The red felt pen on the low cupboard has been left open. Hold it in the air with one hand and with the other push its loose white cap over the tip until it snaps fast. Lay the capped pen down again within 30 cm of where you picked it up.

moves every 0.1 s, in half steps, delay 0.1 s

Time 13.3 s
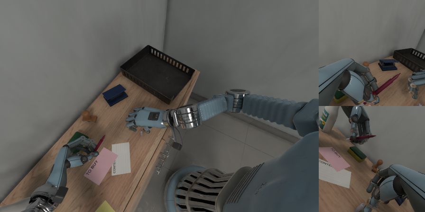C560 R488646306500600500403500526036t516563627i525616627m506617627r489617622l473620606e589623331 L448630280567569527551483416005t516424626i525402627m507402627r489403622l472403606e484611180

R502534500t500505499i500495500m500495500r500495500l500495500 Li500503499r500501500
R500530500t500505502i500495500m500495500r500495500l500495500 Li499503499
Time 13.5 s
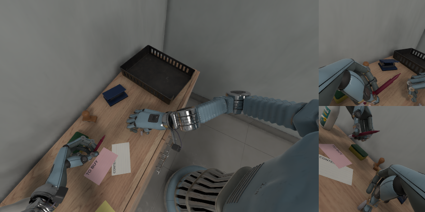C560 R488650306500600500403500526029t516567626i525612627m506613627r489614622l472616606e590624330 L448630280567569527551483416005t516424626i525402627m507402627r489403622l472403606e484611180

R500522500t500505500i500495500m501495500r500495500l500495500
R502514500t500505499i500495500m501495500r500495500l500495500 Lm500501500
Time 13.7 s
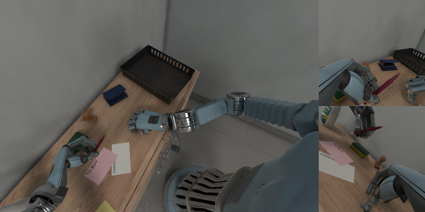C560 R488652306500600500403500526023t516571628i525609627m506610627r489611622l472613606e591625329 L448630280567569527551483416005t516424626i525402627m507402627r489403622l472403606e484611180

R502506500i500495500m500495500r500495500l500495500
Ri500495500m500495500r500495500l500495500
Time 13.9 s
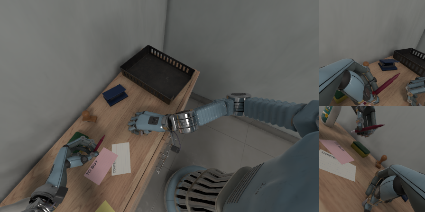C560 R488653306500600500403500526017t516573626i525606627m507607627r489607622l472610606e591626329 L448630280567569527551483416005t516424626i525402627m507402627r489403622l472403606e484611180

R500500500i500495500m500495500r500495500l500495500 Lt500496499
Ri500495500m500495500r500495500l500495500
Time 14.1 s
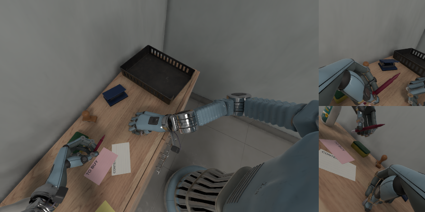C560 R488653306500600500403500526012t517575627i525603627m507604627r489604622l472607606e591626329 L448630280567569527551483416006t516424626i525402627m507402627r489403622l472403606e484611180

Ri500495500m500495500r500495500l500495500
Rt499502500i500495500m500495500r500495500l500495500
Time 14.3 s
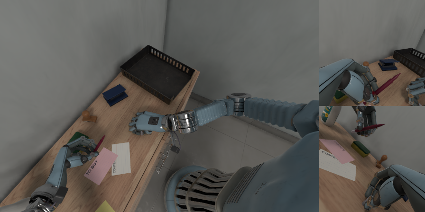C560 R488653306500600500403500526009t517575626i525600627m507600627r489601622l472603606e591626329 L448630280567569527551483416006t516424626i525402627m507402627r489403622l472403606e484611180

Rt500505500i500495500m500495500r500495500l500495500
Rt500505500i500495500m500495500r500495500l500495500
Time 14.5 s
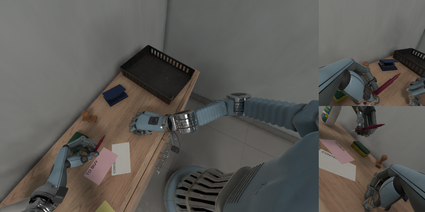C560 R488653306500600500403500526004t516576627i525597627m507597627r489598622l472600606e591626329 L448630280567569527551483416006t516424626i525402627m507402627r489403622l472403606e484611180

Rt500495501i500499500m499500500r500494500l500495500
Rt500496500i499499499m500501499r500496500
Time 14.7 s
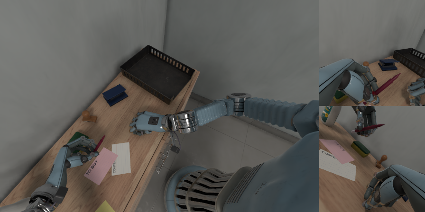C560 R488653306500600500403500526003t516576627i525596628m506596627r489594622l472597606e591626329 L448630280567569527551483416006t516424626i525402627m507402627r489403622l472403606e484611180

hold
R500496500t501507498i499496500m500496500r500501500l501501500
